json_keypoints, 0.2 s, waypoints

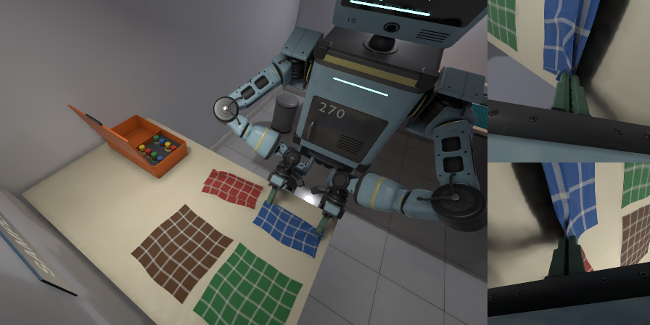R 353 -115 40, 61 -1 -80, 80 1 61, 3. L 354 105 41, 61 0 -79, -79 -1 -61, 2. Base. Camera 855 31 831, -58 -33 -74, -54 84 6
{"right": {"points": [279.8, -114.1, 135.7, 343.5, -115.3, 33.4, 361.6, -115.1, 47.2]}, "left": {"points": [280.4, 105.2, 135.9, 345.0, 104.8, 34.2, 362.6, 105.0, 47.8]}, "base": [0.0, 0.0, 0.000]}

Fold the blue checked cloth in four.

{"right": {"points": [251.9, -112.8, 123.9, 324.4, -114.4, 27.8, 339.3, -114.1, 41.1]}, "left": {"points": [253.0, 103.1, 123.2, 325.4, 103.3, 27.0, 340.4, 103.4, 40.3]}, "base": [-0.1, 0.0, 0.000]}
